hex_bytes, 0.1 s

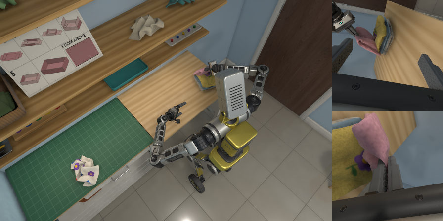R 314 1353 1194, -30 69 66, -29 -72 63, 4. L 88 1375 813, 72 31 63, -23 95 -20, 110. Base. Camera 2303, -2 86 50, 100 3 0

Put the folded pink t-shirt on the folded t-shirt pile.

7FE78C7EC7F47FF7FEFFF800800800800800800000800800800
